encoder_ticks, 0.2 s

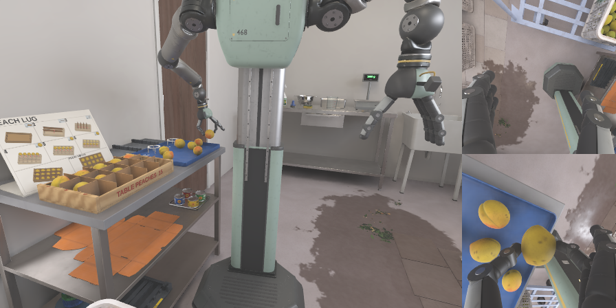R joints -58 43 -103 61 63 -3 -28, -448 -328 109, -8 23 -97, -29 93 24, 50, tips 0 -35 145, 23 82 143, 0 32 146, -23 87 141. L joints -44 131 17 120 -47 9 -125, 430 365 304, 0 0 -100, 0 -100 0, 126, tips 0 76 145, 23 -74 147, 0 -74 147, -23 -74 147. Torso joints 937. Base. Camera 1098 89 421, -95 -17 -27, -18 98 2
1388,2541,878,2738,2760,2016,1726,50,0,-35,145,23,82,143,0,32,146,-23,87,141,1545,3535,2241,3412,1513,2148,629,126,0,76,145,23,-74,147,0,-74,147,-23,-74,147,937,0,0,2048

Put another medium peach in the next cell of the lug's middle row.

1423,2632,822,2883,2793,1985,1667,35,0,-22,142,23,78,145,0,12,142,-23,86,141,1542,3536,2242,3411,1514,2148,629,126,0,76,145,23,-74,147,0,-74,147,-23,-74,147,938,0,0,2048
